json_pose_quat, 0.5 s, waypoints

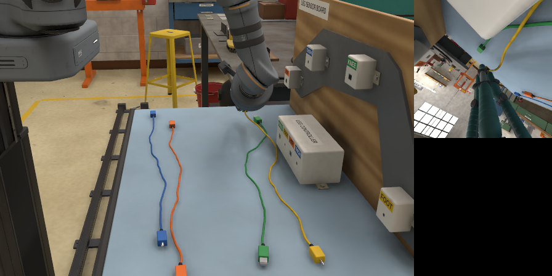R 530 245 66, 1 84 -54, -1 -54 -84, 20. Base. Camera 414 -881 460, 1 91 -40, 100 -1 0
{"arm": {"position": [0.530, 0.245, 0.066], "rotation": [0.482, -0.876, 0.007, -0.003], "gripper": 0.020}, "base": [0.000, 0.000, 0.000]}

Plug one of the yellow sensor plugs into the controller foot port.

{"arm": {"position": [0.554, 0.153, 0.085], "rotation": [0.460, -0.835, 0.266, -0.145], "gripper": 0.000}}
